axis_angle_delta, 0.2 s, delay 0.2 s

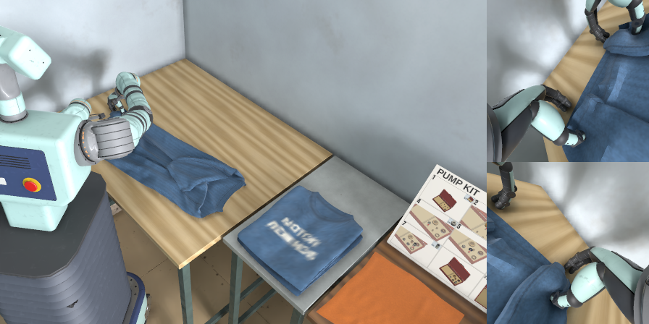R 623 -11 19, -2 -4 -100, 54 84 -5, 47, tips 13 10 104, 18 69 105, 3 69 105. L 466 79 13, -3 -2 -100, -74 -67 3, 47, tips 12 -9 104, 18 -69 105, 4 -69 105. Base. Camera -789 -654 1174, 72 5 -69, 12 -99 5

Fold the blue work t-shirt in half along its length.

right position: -0.2 -0.4 -0.2; gripper: 3.5; thumb: 0.0 1.1 0.0; index: 0.0 -0.7 -0.1; middle: 0.0 -0.4 -0.1
left position: -0.3 -0.3 -0.2; rotation: 0.97 -0.26 -0.01 0.1; gripper: 3.5; thumb: 0.1 -1.1 0.0; index: 0.0 0.7 0.0; middle: 0.0 0.4 0.0
base: 0.0 0.0 0.0
